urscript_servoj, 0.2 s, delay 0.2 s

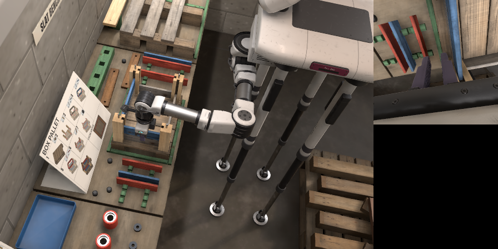R joints -98 96 87 103 84 91 -5, 584 362 189, -1 0 -100, 0 -100 0, 20. Torso joints 683. Base. Camera 413 1268 1583, 0 -59 -81, -98 -17 12
servoj([-1.7150, 1.6711, 1.5267, 1.8016, 1.4612, 1.5960, -0.0920])
rq_move(209)
set_torso([0.683])
set_base([0.000, 0.000, 0.0000])

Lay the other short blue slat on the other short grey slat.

servoj([-1.6522, 1.5885, 1.6255, 1.5236, 1.5527, 1.5222, 0.1277])
set_base([0.000, 0.000, 0.0001])
